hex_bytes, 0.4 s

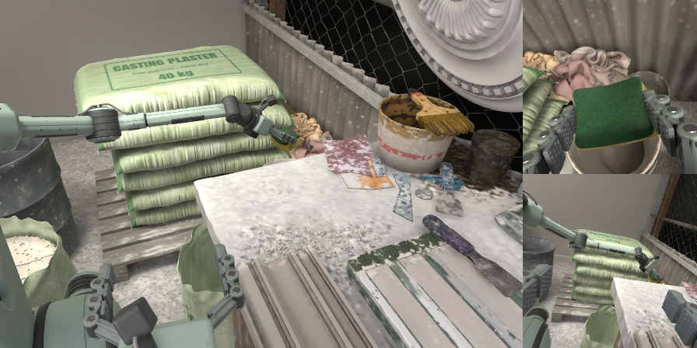R -112 361 323, -23 7 97, 97 -1 23, 116. L 75 663 1125, 64 61 47, 59 0 -81, 72. Camera 1320, 0 59 81, 100 0 0

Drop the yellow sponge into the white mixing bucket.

8008008008008008000005C26F2B4C88A82077D61D
